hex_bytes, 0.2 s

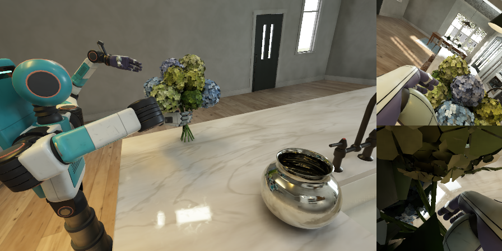R -53 320 907, 53 11 84, 84 0 -53, 75, tips 15 3 122, 21 92 122, 4 93 123, -12 93 119, -28 93 103. L -321 51 999, 66 34 -67, -69 -8 -72, 93, tips 15 10 122, 21 -103 119, 4 -105 123, -13 -106 119, -28 -102 98. Camera 496, -4 40 91, 100 9 0

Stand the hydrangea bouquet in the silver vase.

83A7FD8618018008003328008008008008008008008008008008008008008008007FD8057FA801800800000800800800800800800800800800800800800800800800
